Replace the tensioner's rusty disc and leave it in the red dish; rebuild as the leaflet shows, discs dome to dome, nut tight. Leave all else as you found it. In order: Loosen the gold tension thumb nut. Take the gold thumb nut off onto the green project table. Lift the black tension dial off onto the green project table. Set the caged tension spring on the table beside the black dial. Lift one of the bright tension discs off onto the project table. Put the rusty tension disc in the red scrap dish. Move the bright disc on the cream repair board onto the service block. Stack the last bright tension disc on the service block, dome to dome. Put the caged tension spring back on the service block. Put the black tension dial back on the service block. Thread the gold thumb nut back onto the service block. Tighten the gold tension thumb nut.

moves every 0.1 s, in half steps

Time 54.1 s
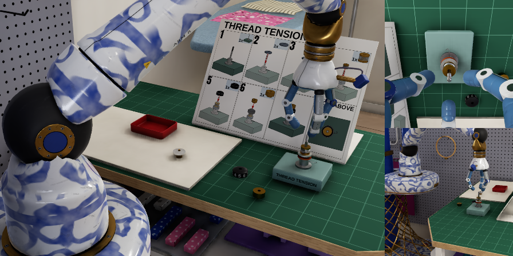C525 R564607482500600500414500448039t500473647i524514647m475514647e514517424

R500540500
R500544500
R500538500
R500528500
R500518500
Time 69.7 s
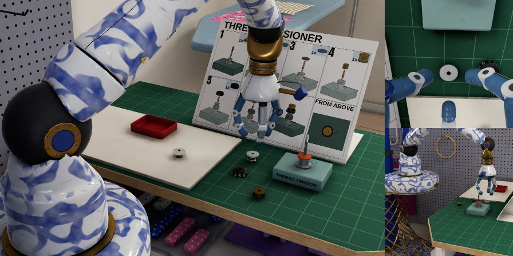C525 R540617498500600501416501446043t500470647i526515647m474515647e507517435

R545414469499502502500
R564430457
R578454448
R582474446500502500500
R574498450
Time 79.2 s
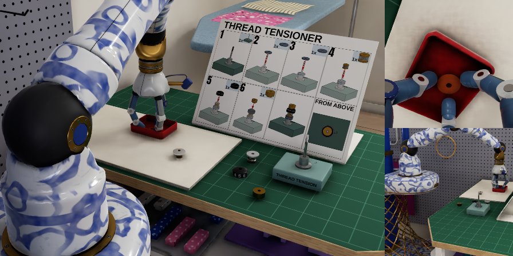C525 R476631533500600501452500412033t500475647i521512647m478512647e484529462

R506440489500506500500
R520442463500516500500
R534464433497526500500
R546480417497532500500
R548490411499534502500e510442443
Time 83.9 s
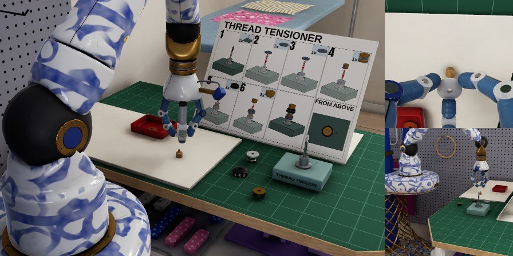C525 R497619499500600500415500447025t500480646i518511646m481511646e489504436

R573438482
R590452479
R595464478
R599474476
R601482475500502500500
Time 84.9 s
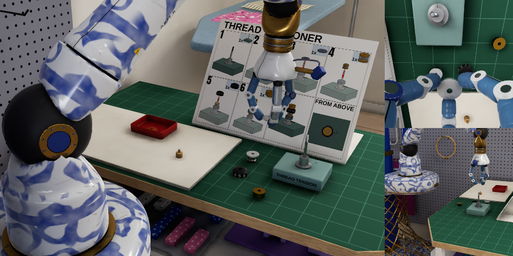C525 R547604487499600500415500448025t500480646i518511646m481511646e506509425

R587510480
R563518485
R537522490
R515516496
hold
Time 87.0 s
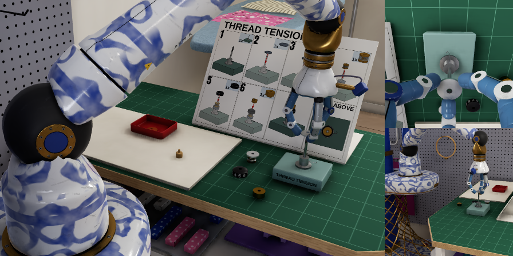C525 R564611482500600500415500448026t500480646i518511646m481511646e515518425

hold
R500500500
hold
R500500500
R501508498
R501516498
R501518498
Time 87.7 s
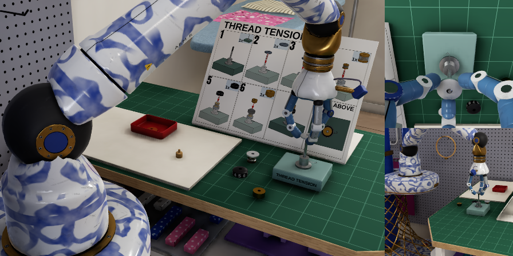C525 R564613482500600500415500448026t500480646i518511646m481511646e515519425

R500516500
R500510500
R500506500
R501504498
hold
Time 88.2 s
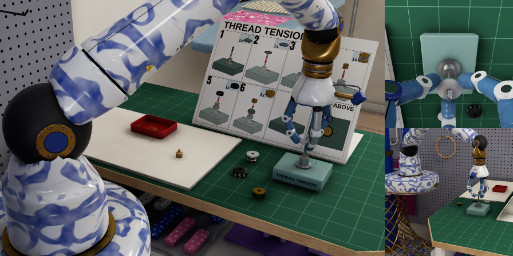C525 R564616482500600500415500448026t500480646i518511646m481511646e516520425

hold
hold
R500506500
R500516500
R500524500i498498499m505498498
R500528500
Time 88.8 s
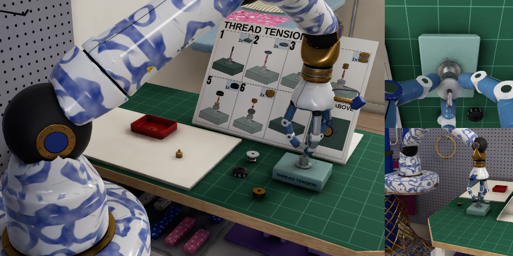C525 R564619482500600500414500448026t500480646i518511646m481511646e516521426

R500526500
R500520500
R501514498
R501510498
R500506500
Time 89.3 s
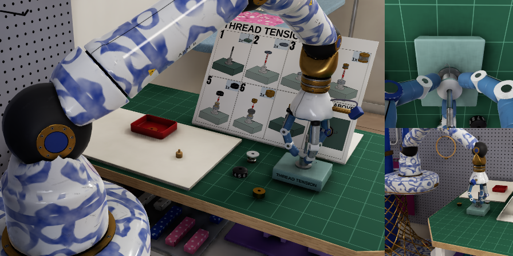C525 R564623482500600500415500448026t500480646i518511646m481511646e518524427

hold
hold
hold
Rt500501500i498499500m502499500
Rt500501500i499500500m501500500
Rt500499500i501500500m499500500
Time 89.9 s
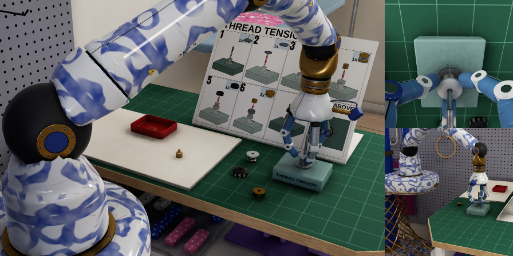C525 R564624482500600500415500448027t500480646i519511647m480512646e518524427

Rt500498500i502501500m499501500
Rt500497500i502501500m498501500
Rt500497500i503502500m497502500
Rt500493500i505503500m495503500
Rm496502500
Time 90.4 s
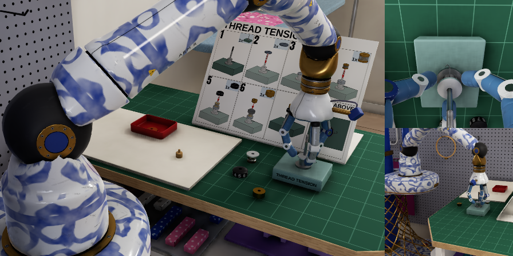C525 R564624482500600500415500448037t500474646i523513647m476514646e518524427

hold
Rt500498500i502501500
hold
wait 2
R500466500
R500432500
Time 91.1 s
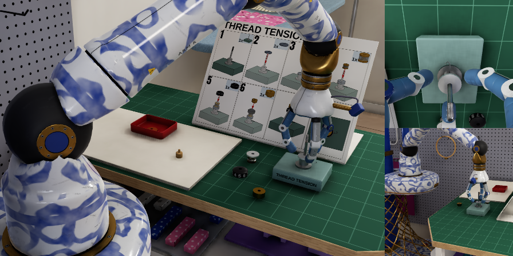C525 R564619482500600500415500448043t500471646i526515647m475515646e517523426

R495410504
R484414511
R456442530
R428478547
R417510556500498500500
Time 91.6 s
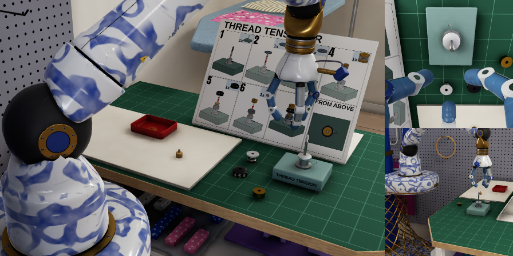C525 R553605489500600500415500448043t500471646i526515647m475515646e510514426

R419532552
R430552545
R442568539
R462574524502498501500
R481566513
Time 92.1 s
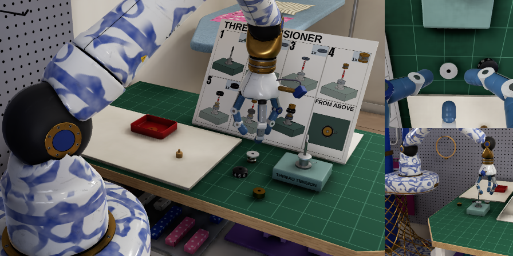C525 R538621499500600500415500447043t500471646i526515647m475515646e507517435

R492540504500498500500
hold
hold
hold
hold
R503514500
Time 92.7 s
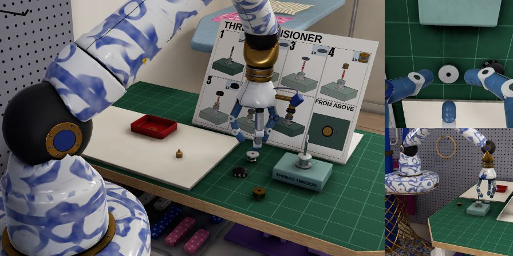C525 R538624499500600500416500446043t500471646i526515647m475515646e507519436

R503528500
R503534500
R500528500
R500522500
R500516500
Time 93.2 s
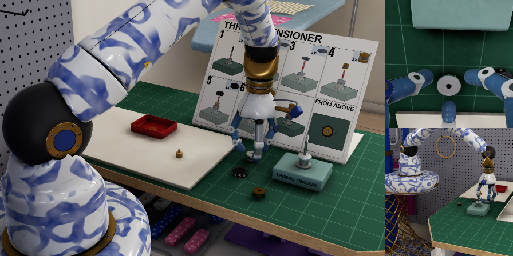C525 R538631499500600500416500446043t500471646i526515647m475515646e509523438

R500508500
hold
hold
Rt500504500i496498500m504498500
hold
Rt500504500i496498500m504498500
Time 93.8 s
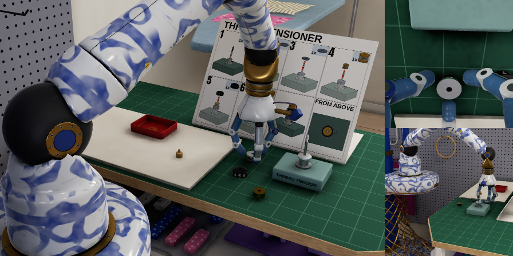C525 R538632499500600500416500446037t500474646i523513647m477513646e509523439

R500500500t500504500i496497500m504498500
Rt500504500i496497500m504498500
Rt500504500i496497500m504498500
Rt500504500i495498500m504497500
Rt500505500i499500500m500499500
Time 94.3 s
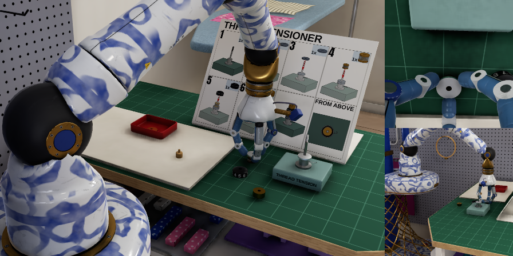C525 R538632499500600500416500446027t500479647i519510647m481511647e509523439

Rt500502499i496498498m504498498
Rt500502498i495497497
R500498500m505498498
R500494500
R500488500
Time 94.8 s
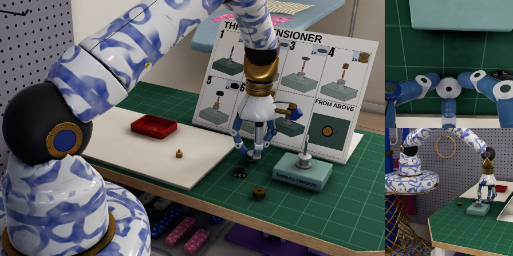C525 R538632499500600500416500446025t500479646i518510646m482510646e509523438

R500482500
R500478500
R500474500
R500480500
hold
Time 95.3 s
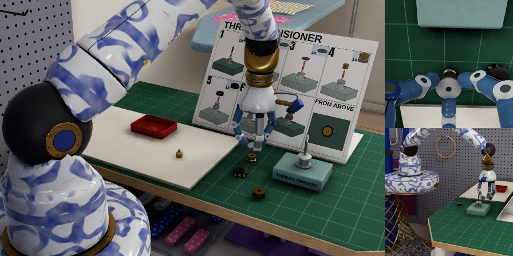C525 R538627499500600500416500446025t500479646i518510646m482510646e508521437

R500498500
hold
Ri497498499
R502480497
R505446496
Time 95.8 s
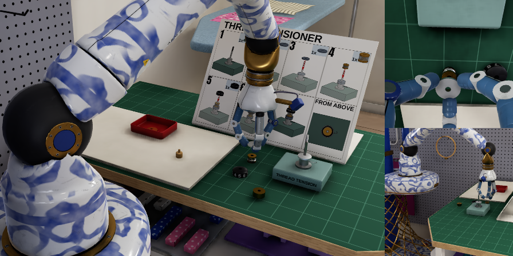C525 R538625499500600500416500446025t500479646i517510646m483511646e508520437

R516420489500502500500
R531416478i498498499m502497499
R548428466
R563446455
R571466451500502500500
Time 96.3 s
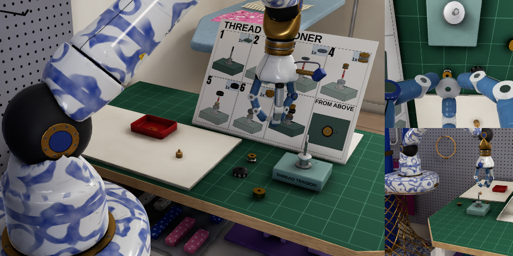C525 R548606492500600500415500447025t500479646i517510646m482510646e508513428

R570486452
R557506460
R537518473
R519520487500502500500
hold
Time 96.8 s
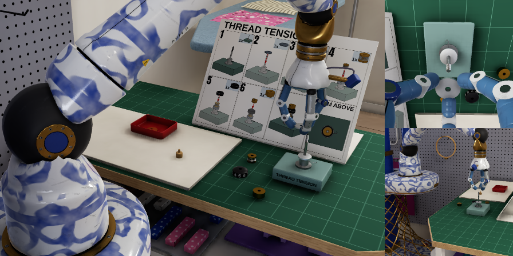C525 R561607484500600500415500448025t500479646i517510646m482510646e513516424

hold
Rt500503499i499497499
hold
hold
hold
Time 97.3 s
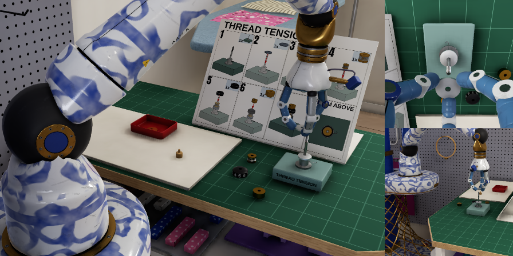C525 R561608484500600500414500448025t500478646i518508646m482510646e513516424

hold
hold
R509500494
R516500489i498499499m503496498
R517502490
R512504494
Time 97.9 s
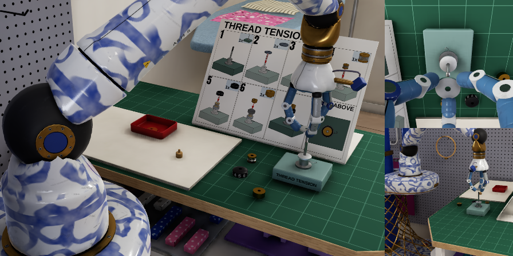C525 R563608482500600500414500449025t500478646i518509646m482510646e514517424

R508504496
R501506498
R497508500
R495510504
R496506502
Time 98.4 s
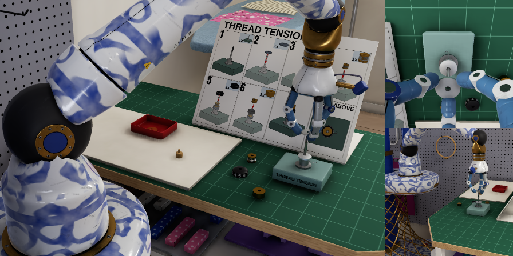C525 R564610482500600500414500449025t500478646i518509646m482510646e514518424

Ri498500499
hold
hold
R502508501
R503516500
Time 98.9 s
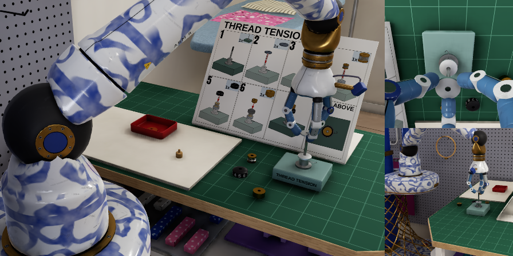C525 R563610482500600500414500449025t500478646i518509646m482510646e515518424

R503518500
R501516498
R500512500
R500508500
R500504500
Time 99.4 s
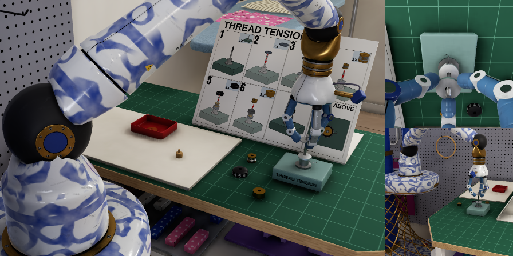C525 R564615482500600500414500449026t500478646i518510646m482510646e516519425

hold
hold
R498496499
R498492499
R498494499
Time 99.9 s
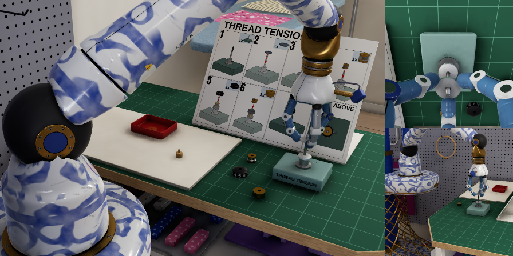C525 R564614482500600500414500449025t500478646i518510646m482510646e515519424

R498502499
R500506500
R500506500
hold
hold
hold
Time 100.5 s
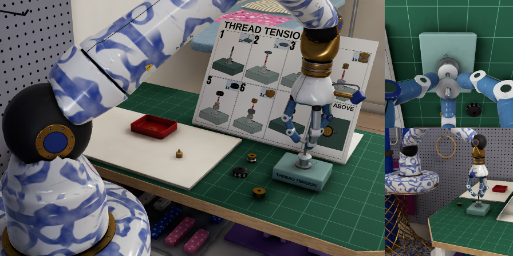C525 R564615482500600500414500449025t500478646i518509646m482510646e515519424

R500496500
R500492500
hold
R500502500
R500506500
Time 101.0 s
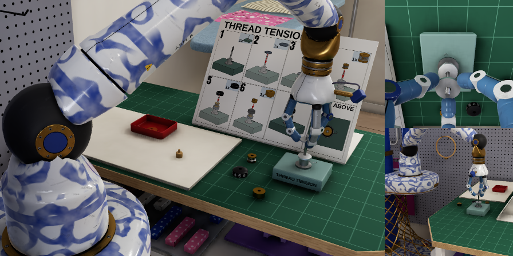C525 R564614482500600500414500449025t500478646i518509646m482510646e515519424

R500506500
hold
hold
R500496500
R500492500
hold
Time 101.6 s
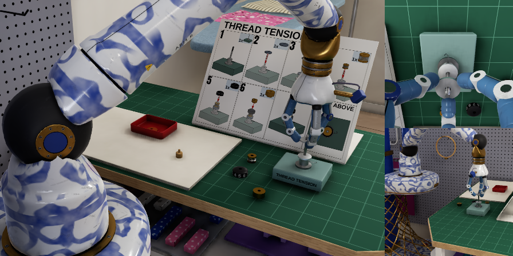C525 R564614482500600500414500448025t500478646i518509646m482510646e515519424

R500502500
R502506501
R500506500
hold
hold
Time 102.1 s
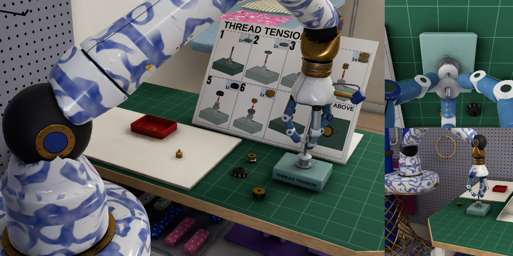C525 R564615482500600500414500448025t500478646i518509646m482510646e516519424

hold
R500506500
R500514500
R500520500
R500522500
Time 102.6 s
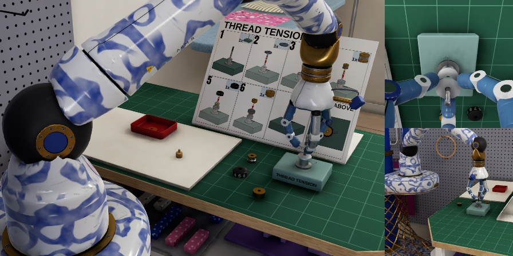C525 R564617482500600500414500448025t500478646i518509646m482510646e516520425

R500522500
R500518500
R502512501
R502508501
R500504500
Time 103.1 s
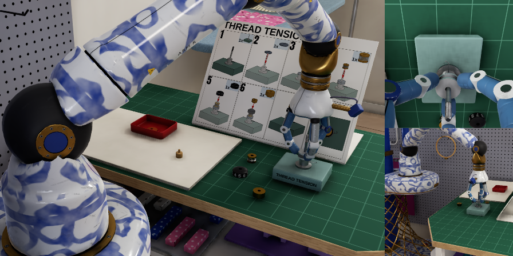C525 R564622482500600500414500448026t500478646i518510646m482510646e517522426

hold
hold
Rt500503499i499499500m503498499
Rt500501500m501499500
Rt500499500i501500500m499500500
Rt500498500i501501500m499500500
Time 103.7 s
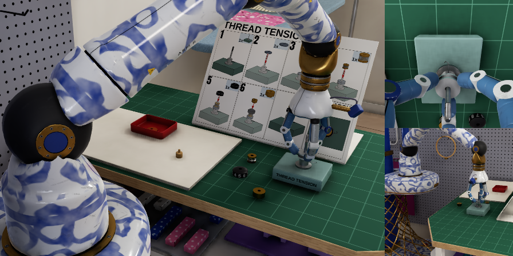C525 R564622482500600500414500448027t500478646i518510646m481511647e517522426

Rt500498500i502501500m498501500
Rt500498500i503502500m498501500
Rt500497500i504503500m496502500
Rt500497500i504503500m496502500
hold
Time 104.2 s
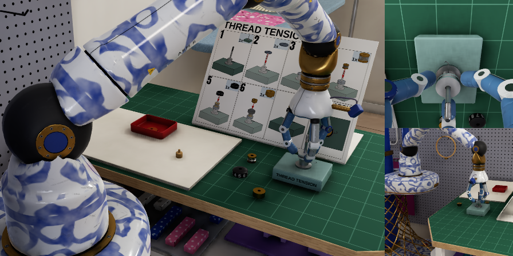C525 R564622482500600500414500448036t500474646i522512646m477513647e517522426

hold
Rt500499500
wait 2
R500468500
R497434500
R488416506
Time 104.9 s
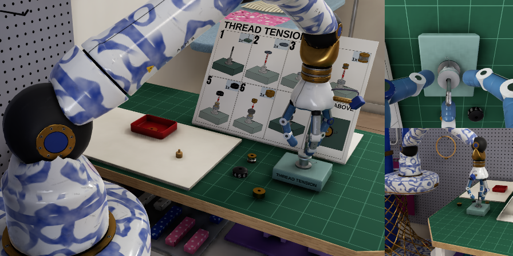C525 R564615482500600500414501449039t500472646i524513646m476513647e516519425

R475422517
R452454534499498502500
R429490549
R421520554
R423538550500498500500
